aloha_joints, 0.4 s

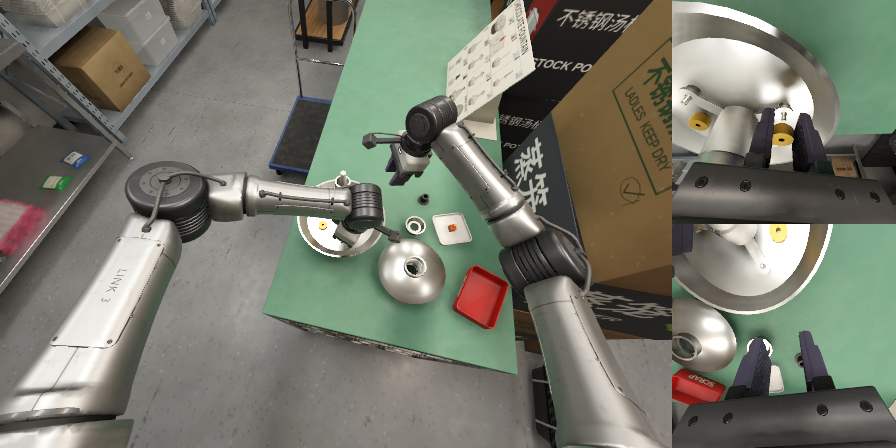R joints 62 20 -53 73 66 -99 -60, 621 -124 189, -4 19 -98, 98 20 0, 33. L joints 79 10 -104 91 73 -84 149, 485 -7 110, 8 17 -98, -90 44 0, 22. Torso joints 469. Base. Camera 221 4 716, 43 3 -90, 6 -100 0
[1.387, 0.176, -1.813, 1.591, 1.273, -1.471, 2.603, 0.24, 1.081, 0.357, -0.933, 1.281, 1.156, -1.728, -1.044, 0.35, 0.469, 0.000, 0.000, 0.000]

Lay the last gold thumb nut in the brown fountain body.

[1.358, 0.063, -1.800, 1.409, 1.272, -1.447, 2.475, 0.01, 1.081, 0.356, -0.933, 1.281, 1.156, -1.728, -1.044, 0.35, 0.469, 0.000, 0.000, 0.000]
